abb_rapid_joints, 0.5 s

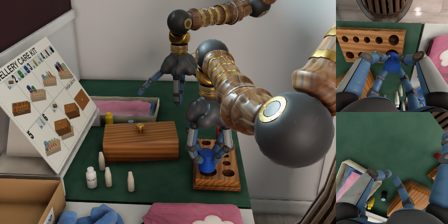R joints 74 52 -109 116 48 -92 -33, 516 -277 100, 0 0 -100, 15 99 0, 10, tips 0 -15 179, 146 0 157, 0 15 179, -146 0 157. L joints 49 53 -116 122 45 -92 36, 429 74 94, 0 0 -100, -71 70 0, 40, tips 0 30 179, 29 0 179, -1 -29 179, -31 0 178. Torso joints 503. Base. Camera 491 952 652, 5 -90 -44, -100 -5 -1
T_ROB_R: MoveAbsJ [74.1,52.1,-109.1,116.3,48.1,-92.3,-33.2], vmax, fine, tool0;
T_ROB_R: g_MoveTo 9.7;
T_ROB_R: Set_thumb [0.0,-14.6,178.7];
T_ROB_R: Set_index [145.6,0.0,157.2];
T_ROB_R: Set_middle [0.1,14.7,178.9];
T_ROB_R: Set_ring [-145.8,-0.3,157.1];
T_ROB_L: MoveAbsJ [49.4,52.5,-116.0,122.4,45.3,-92.0,36.4], vmax, fine, tool0;
T_ROB_L: g_MoveTo 40.3;
T_ROB_L: Set_thumb [0.0,30.5,178.6];
T_ROB_L: Set_index [29.3,0.1,178.8];
T_ROB_L: Set_middle [-0.7,-29.4,178.6];
T_ROB_L: Set_ring [-30.7,0.4,178.2];
Set_torso [503.0];
Set_base [0.0,0.0,0.0];

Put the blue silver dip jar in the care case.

T_ROB_R: Set_thumb [0.0,-15.4,179.5];
T_ROB_R: Set_index [145.6,0.0,157.1];
T_ROB_R: Set_middle [0.1,15.0,178.8];
T_ROB_R: Set_ring [-145.9,-0.3,157.0];
T_ROB_L: MoveAbsJ [49.6,52.2,-116.8,122.1,44.8,-91.5,36.4], vmax, fine, tool0;
T_ROB_L: g_MoveTo 25.6;
T_ROB_L: Set_thumb [0.0,16.5,172.0];
T_ROB_L: Set_index [8.0,0.0,168.2];
T_ROB_L: Set_middle [-0.1,-8.0,168.1];
T_ROB_L: Set_ring [-11.6,0.1,168.9];
Set_base [-0.1,0.0,0.0];
